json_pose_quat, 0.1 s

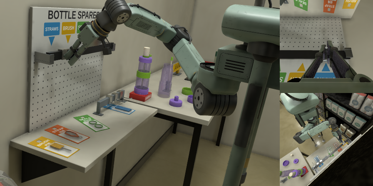R 718 115 280, 65 5 -76, -7 100 0, 3. Base. Camera 43 972 508, 40 -87 -29, -88 -45 13
{"arm": {"position": [0.718, 0.115, 0.280], "rotation": [0.348, -0.035, 0.937, 0.013], "gripper": 0.003}, "base": [0.000, 0.000, 0.000]}

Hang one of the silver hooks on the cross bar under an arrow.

{"arm": {"position": [0.718, 0.115, 0.277], "gripper": 0.000}}
